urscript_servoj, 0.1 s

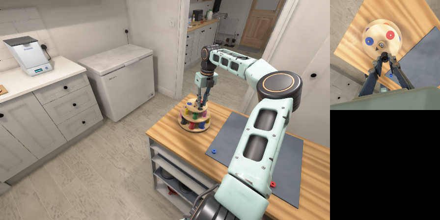R joints -124 -63 -108 68 -59 86 2, 588 -248 1071, -1 -1 -100, 7 -100 1, 22. Torso joints 436. Base. Camera 2 115 1581, 74 -18 -65, -24 -97 0
servoj([-2.1605, -1.1053, -1.8814, 1.1876, -1.0344, 1.4939, 0.0405])
rq_move(214)
set_torso([0.436])
set_base([0.000, 0.000, 0.0000])

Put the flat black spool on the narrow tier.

servoj([-2.1609, -1.1109, -1.8848, 1.1940, -1.0381, 1.4851, 0.0453])
rq_move(222)
set_base([0.000, 0.000, 0.0003])
